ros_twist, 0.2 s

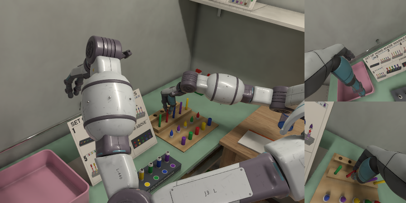R 810 -267 112, -1 -1 -100, 97 -26 0, 0, tips 21 41 153, 24 69 155, 9 54 90. L 752 316 464, 0 0 -100, -100 0 0, 119, tips 22 14 152, 30 -130 154, 6 -130 154. Base. Camera 22 889 1050, 52 -67 -54, -77 -64 6

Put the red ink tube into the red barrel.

right_twist: {linear: {x: -0.001, y: -0.001, z: 0.058}, angular: {x: 0.00, y: 0.00, z: 0.00}}
right_gripper: {position: 0.000}
right_thumb: {thumb_x: 0.000, thumb_y: 0.005, thumb_z: -0.003}
right_index: {index_x: 0.000, index_y: -0.007, index_z: -0.002}
right_middle: {middle_x: 0.000, middle_y: 0.000, middle_z: -0.012}
left_twist: {linear: {x: 0.000, y: 0.000, z: 0.000}, angular: {x: 0.00, y: 0.00, z: 0.00}}
left_gripper: {position: 0.119}
left_thumb: {thumb_x: 0.000, thumb_y: 0.000, thumb_z: 0.000}
left_index: {index_x: 0.000, index_y: 0.000, index_z: 0.000}
left_middle: {middle_x: 0.000, middle_y: 0.000, middle_z: 0.000}
cmd_vel: {linear: {x: 0.000, y: 0.000}, angular: {z: 0.00}}
